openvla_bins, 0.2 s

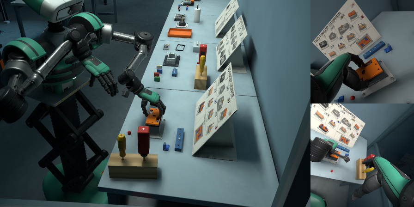R -208 -64 1150, -1 83 55, 90 24 -35, 96, tips 15 -12 123, 21 106 124, 4 106 125, -13 107 122, -28 104 102. L -9 52 1360, 11 83 55, -98 -1 20, 50, tips 15 -16 124, 23 -79 125, 7 -82 125, -10 -42 56, -22 -38 54. Base. Camera 883, 0 -83 -55

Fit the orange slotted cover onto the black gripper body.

128 128 128 128 128 128 255 128 128 128 128 128 128 128 128 128 128 128 128 128 128 128 129 128 127 128 128 128 93 128 128 128 128 128 128 128 128 128 128 128 128 128 128 128 128 128 128
